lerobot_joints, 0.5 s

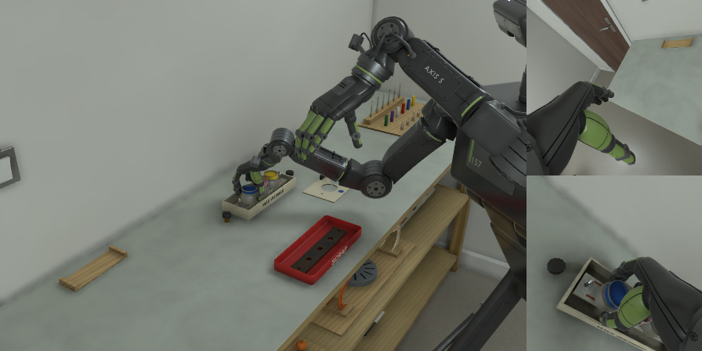R joints 26 21 18 85 -9 -83 29, 514 -522 47, 0 -1 -100, 58 -81 1, 56, tips 14 11 124, 24 83 126, 6 82 125, -10 40 66, -21 39 57. L joints 114 18 -75 81 76 -99 60, 534 44 450, 0 0 -100, -100 0 0, 96, tips 15 12 123, 21 -106 124, 4 -106 125, -13 -107 122, -28 -104 102. Torso joints 450. Base. Camera 965 909 885, -29 -84 -46, -95 33 0
{"right_j1.pos": 26.0, "right_j2.pos": 21.2, "right_j3.pos": 18.5, "right_j4.pos": 84.5, "right_j5.pos": -8.8, "right_j6.pos": -83.4, "right_j7.pos": 29.4, "right_grip.pos": 59, "right_thumb_x.pos": 14.4, "right_thumb_y.pos": 11.0, "right_thumb_z.pos": 124.3, "right_index_x.pos": 24.1, "right_index_y.pos": 82.5, "right_index_z.pos": 125.6, "right_middle_x.pos": 6.3, "right_middle_y.pos": 82.3, "right_middle_z.pos": 125.4, "right_ring_x.pos": -9.9, "right_ring_y.pos": 40.2, "right_ring_z.pos": 65.7, "right_little_x.pos": -21.2, "right_little_y.pos": 39.4, "right_little_z.pos": 57.0, "left_j1.pos": 113.9, "left_j2.pos": 18.4, "left_j3.pos": -74.7, "left_j4.pos": 80.7, "left_j5.pos": 75.8, "left_j6.pos": -98.7, "left_j7.pos": 59.5, "left_grip.pos": 100, "left_thumb_x.pos": 15.1, "left_thumb_y.pos": 12.0, "left_thumb_z.pos": 123.1, "left_index_x.pos": 21.1, "left_index_y.pos": -105.7, "left_index_z.pos": 124.2, "left_middle_x.pos": 4.0, "left_middle_y.pos": -106.2, "left_middle_z.pos": 125.3, "left_ring_x.pos": -12.5, "left_ring_y.pos": -106.9, "left_ring_z.pos": 121.5, "left_little_x.pos": -28.1, "left_little_y.pos": -104.4, "left_little_z.pos": 102.2, "t1.pos": 449.6, "forward.pos": 0.0, "left.pos": 0.0, "turn_left.pos": 0.0}

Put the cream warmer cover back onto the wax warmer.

{"right_j1.pos": 25.7, "right_j2.pos": 23.4, "right_j3.pos": 20.9, "right_j4.pos": 92.4, "right_j5.pos": -6.5, "right_j6.pos": -91.6, "right_j7.pos": 25.9, "right_grip.pos": 29, "right_thumb_x.pos": 14.9, "right_thumb_y.pos": 26.6, "right_thumb_z.pos": 124.5, "right_index_x.pos": 24.2, "right_index_y.pos": 65.4, "right_index_z.pos": 125.7, "right_middle_x.pos": 6.3, "right_middle_y.pos": 65.3, "right_middle_z.pos": 125.5, "right_ring_x.pos": -9.9, "right_ring_y.pos": 40.3, "right_ring_z.pos": 65.9, "right_little_x.pos": -21.3, "right_little_y.pos": 39.3, "right_little_z.pos": 58.6, "left_j1.pos": 113.9, "left_j2.pos": 18.4, "left_j3.pos": -74.7, "left_j4.pos": 80.7, "left_j5.pos": 75.8, "left_j6.pos": -98.7, "left_j7.pos": 59.6, "left_grip.pos": 100, "left_thumb_x.pos": 15.1, "left_thumb_y.pos": 12.0, "left_thumb_z.pos": 123.1, "left_index_x.pos": 21.1, "left_index_y.pos": -105.7, "left_index_z.pos": 124.2, "left_middle_x.pos": 4.0, "left_middle_y.pos": -106.2, "left_middle_z.pos": 125.3, "left_ring_x.pos": -12.5, "left_ring_y.pos": -106.9, "left_ring_z.pos": 121.5, "left_little_x.pos": -28.1, "left_little_y.pos": -104.4, "left_little_z.pos": 102.2, "t1.pos": 449.6, "forward.pos": 0.0, "left.pos": 0.0, "turn_left.pos": 0.0}
